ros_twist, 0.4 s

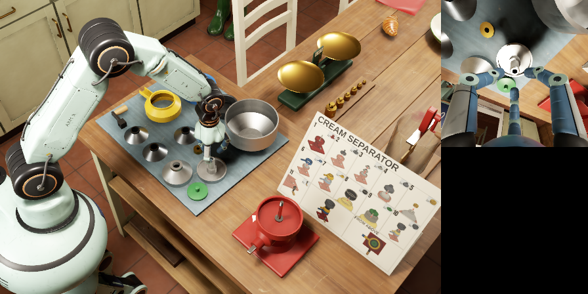R 439 -177 118, 1 -1 -100, 2 -100 1, 40, tips 0 -28 147, 24 14 146, -24 14 146. Base. Camera -224 -810 1303, 46 41 -78, 66 -75 0

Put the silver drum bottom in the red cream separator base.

twist: {linear: {x: 0.000, y: -0.001, z: -0.064}, angular: {x: 0.00, y: 0.00, z: 0.00}}
gripper: {position: 0.040}
thumb: {thumb_x: 0.000, thumb_y: 0.000, thumb_z: 0.000}
index: {index_x: 0.000, index_y: 0.000, index_z: 0.000}
middle: {middle_x: 0.000, middle_y: 0.000, middle_z: 0.000}
cmd_vel: {linear: {x: 0.000, y: 0.000}, angular: {z: 0.000}}
